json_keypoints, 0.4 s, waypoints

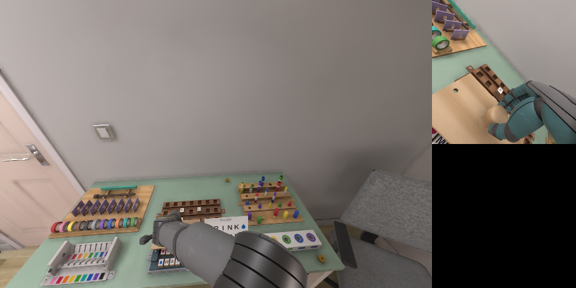R 359 287 118, 0 0 -100, 100 0 0, 25, tips 12 20 104, 18 58 106, 4 57 105. Base. Camera 28 152 723, 84 -8 -53, -9 -100 0
{"arm": {"points": [358.9, 286.5, 237.7, 336.8, 286.9, 117.6, 382.2, 286.9, 117.8], "thumb": [12.3, 19.5, 104.5], "index": [18.5, 58.2, 105.6], "middle": [4.0, 57.0, 104.7]}, "base": [0.0, 0.0, 0.000]}

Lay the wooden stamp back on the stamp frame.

{"arm": {"points": [308.8, 290.2, 233.0, 293.1, 289.3, 113.1, 323.7, 290.2, 113.0], "thumb": [14.0, 33.4, 101.3], "index": [17.8, 48.5, 103.3], "middle": [4.1, 53.0, 103.2]}}
